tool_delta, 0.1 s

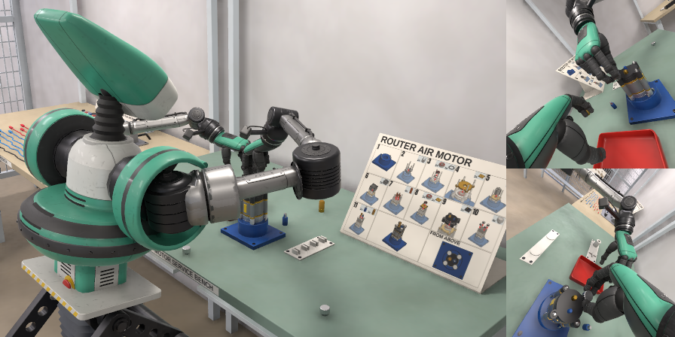R 8 571 1468, 1 100 -2, -56 2 83, 13, tips 15 34 124, 24 62 125, 6 62 125, -10 40 61, -21 40 55. L -22 600 1601, 32 94 -13, -86 34 38, 68, tips 15 -5 125, 24 -88 125, 6 -88 125, -10 -40 66, -22 -39 60. Base. Camera 722, 0 34 94, 100 -1 0

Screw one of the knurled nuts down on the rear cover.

R500500499499501546487t502518494i498490497m500492497r500500498l500499499 L500500500500500500501t500501500i500500500m500500500r500500500l500500500
